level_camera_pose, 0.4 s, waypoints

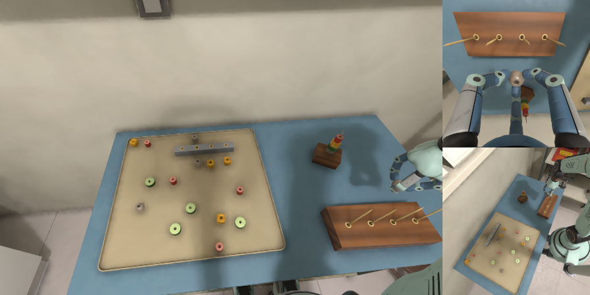R 470 470 248, -1 100 1, -89 -1 45, 25, tips 0 -20 146, 18 10 146, -18 10 146. Base. Camera 1469, 0 79 62, 100 0 0
R617617312499600501411499545025t500500500i500500500m500500500 B500500500

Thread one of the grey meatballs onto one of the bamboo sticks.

R649614303500600500411500545010t500504498i494496497m506497497
